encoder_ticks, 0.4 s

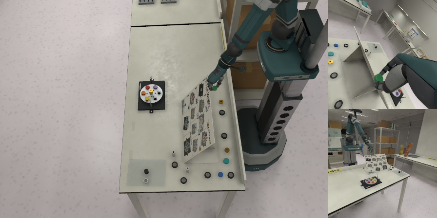R joints -29 10 138 -4 0, 421 219 1218, -3 -1 -100, 88 48 -3, 12, tips 15 27 124, 15 64 125, 7 44 63. Torso joints 899. Base. Camera 649 1154 2565, 3 -52 -85, -100 4 -6
1716,2162,3620,2007,2053,12,15,27,124,15,64,125,7,44,63,899,0,0,2048

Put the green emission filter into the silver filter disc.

1825,2280,3503,1987,2052,0,16,37,121,17,55,123,7,44,63,899,0,0,2048
